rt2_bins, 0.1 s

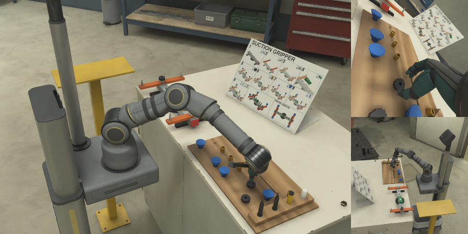R 445 -306 955, 0 1 -100, 73 68 0, 40, tips 13 13 104, 20 65 105, 5 66 105. Base. Camera -215 -1050 1885, 35 74 -57, 90 -43 1

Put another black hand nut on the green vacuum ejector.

0 128 128 128 128 128 128 128 128 128 128 128 128 128 128 128 128 128 128 128
